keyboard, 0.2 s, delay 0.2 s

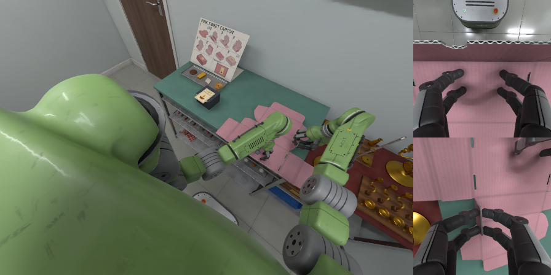R 475 639 333, -20 97 16, -75 -26 61, 2, tips 18 -12 141, 18 6 139, -18 6 139, -18 -10 141. L 271 690 305, -2 100 -3, -77 0 63, 64, tips 19 39 147, 18 -41 147, -18 -38 146, -18 38 146. Base. Camera 1508, 0 87 49, 100 0 0

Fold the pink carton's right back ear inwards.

R> a20 f16 w16 k2 l2 z30 index 0 -1 0 ring 0 0 1 L> x5 index 0 1 -1
